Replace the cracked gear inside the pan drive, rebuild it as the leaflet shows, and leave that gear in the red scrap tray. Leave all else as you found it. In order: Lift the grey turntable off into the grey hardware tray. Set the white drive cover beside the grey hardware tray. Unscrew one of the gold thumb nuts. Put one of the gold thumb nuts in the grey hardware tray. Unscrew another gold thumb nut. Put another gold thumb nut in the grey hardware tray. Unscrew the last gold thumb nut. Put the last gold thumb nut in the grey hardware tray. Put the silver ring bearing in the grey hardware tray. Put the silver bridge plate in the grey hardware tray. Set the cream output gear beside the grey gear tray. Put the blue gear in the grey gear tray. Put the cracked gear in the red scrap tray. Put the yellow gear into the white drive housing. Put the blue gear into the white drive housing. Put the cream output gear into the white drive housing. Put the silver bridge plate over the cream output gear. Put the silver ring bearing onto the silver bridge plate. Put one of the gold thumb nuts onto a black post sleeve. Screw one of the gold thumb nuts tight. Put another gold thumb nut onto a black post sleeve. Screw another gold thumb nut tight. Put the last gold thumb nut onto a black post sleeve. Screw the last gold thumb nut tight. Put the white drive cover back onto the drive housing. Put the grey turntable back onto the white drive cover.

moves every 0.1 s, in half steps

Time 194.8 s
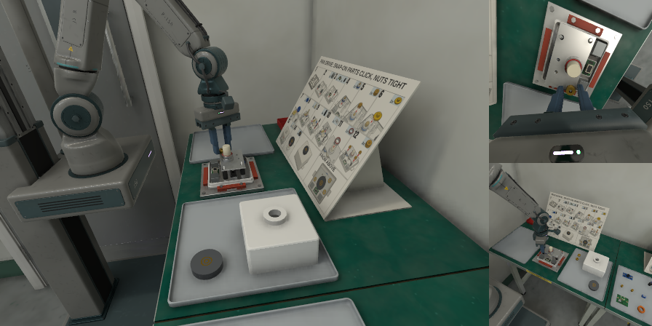C528 R478579421500600500415500448017e420457436

hold
R500500500
R500500500500508500500
R500500500500546500500e500502517
R500500500501588499500
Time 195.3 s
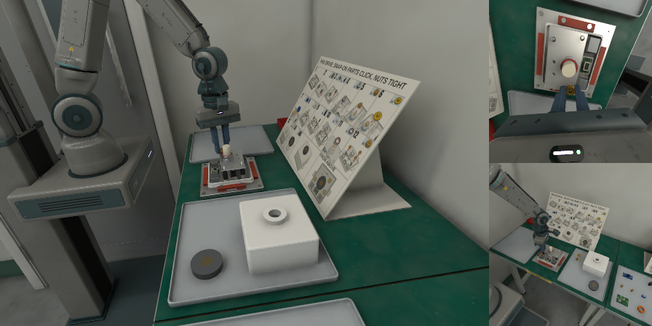C528 R478579421500600500405500469016e420457438

R500500500501608499500
R500500500501610499500e504506533
R500500500500610500500
R500500500500610500500
R501500499500610500500
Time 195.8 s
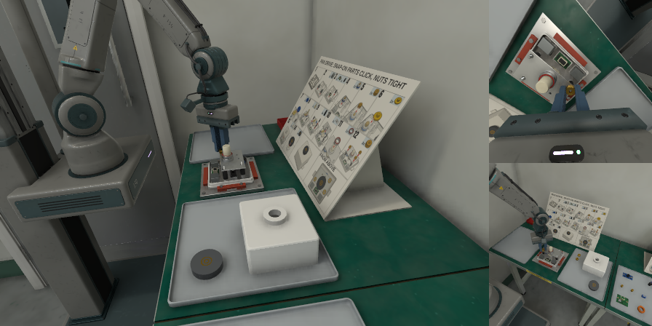C528 R478580421500600500425500566016e421459446

R501500499500610500500e506512540
R501500499499612499500
R503500500499612499500
R501500499499610499500e510522549
R501500499499610499500
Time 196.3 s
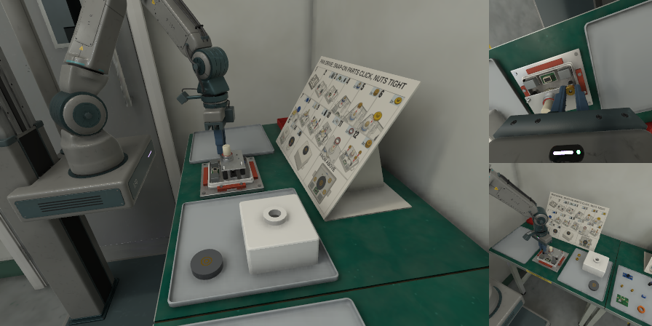C528 R478580421499600500520500598016e423463457

R503500497499610499500e511530557
R503500497499610499500
R503500497499612499500e513538558
R503500497499612499500
R503500497499610499500e516544555
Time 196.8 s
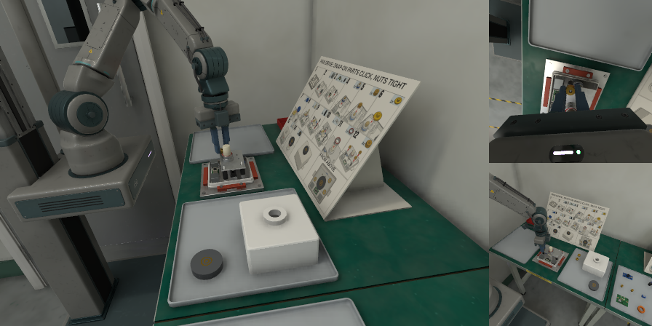C528 R478580421499600501595500532016e426472472

R503500497499610499500
R501500496499610499500e516550552
R500500497499610499500
R500500497499612499500
R500500497499606499500e514552540
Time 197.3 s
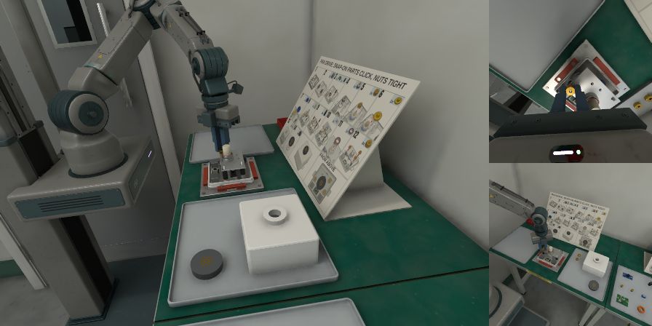C528 R478580421500600501576501435016e431485485

R500500497499582499500
R500500497499554499510
R500500497499528499500
hold
hold
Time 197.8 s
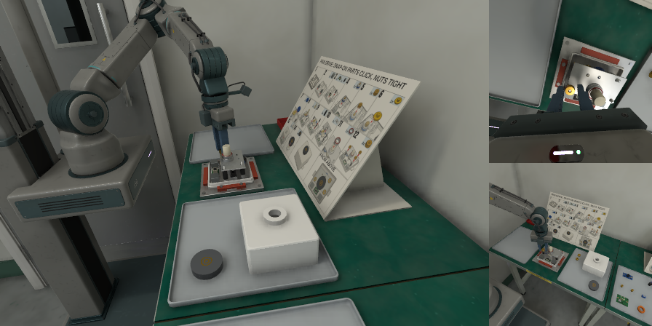C528 R479580421500600500549500413026e432491489

R500500500500492500500
R500500500500452500500
R499500499499412501500e491464475
R499500499499394501500
R500500500500390500500e486452460
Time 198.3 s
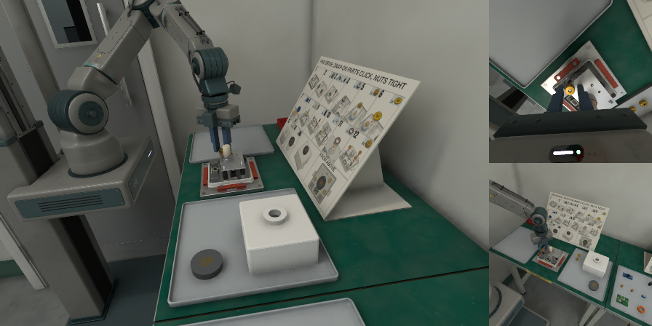C528 R479580421500600500592500460026e430484484

R500498500501388501500
R500498500499388501500
R500500500499390501500e484456453
R499500499500390500500
R500500500500390500500e487462448
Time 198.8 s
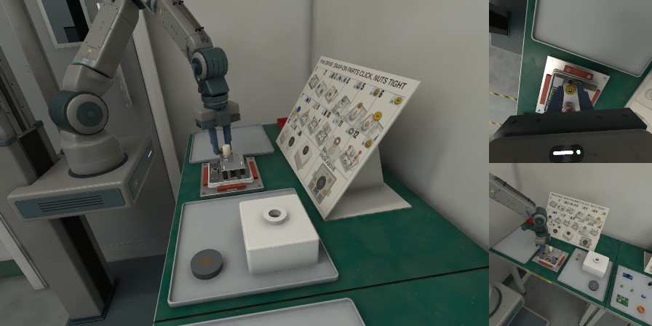C528 R478580421500600500581500559026e426471471

R500498500500390500500
R500500500499390501500
R501500499499390501500e490472451
R500500500500390500500
R499500501500390500500e490478453
